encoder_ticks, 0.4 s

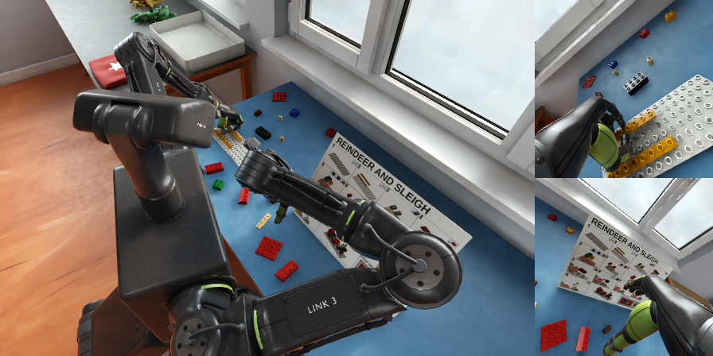R joints 114 12 -81 133 85 -103 119, 295 12 258, 0 0 -100, 100 0 0, 96, tips 15 -12 123, 21 106 124, 4 106 125, -13 107 122, -28 104 102. L joints 13 114 -74 96 37 12 74, 267 622 19, 1 -5 -100, -97 -24 1, 4, tips 18 -33 107, 19 -58 108, 7 -45 62, -10 -43 56, -22 -42 51. Torso joints 326. Base. Camera 89 -373 875, 20 63 -75, 94 -33 -2
3347,2183,1124,3556,3012,877,3404,96,15,-12,123,21,106,124,4,106,125,-13,107,122,-28,104,102,2199,3340,1210,3142,2468,2183,2890,4,18,-33,107,19,-58,108,7,-45,62,-10,-43,56,-22,-42,51,326,0,0,2048

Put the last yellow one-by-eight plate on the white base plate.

3347,2183,1124,3556,3012,877,3404,96,15,-12,123,21,106,124,4,106,125,-13,107,122,-28,104,102,2231,3322,1191,3143,2471,2155,2864,0,18,-39,103,20,-51,104,7,-45,62,-10,-43,56,-21,-42,50,326,0,0,2048
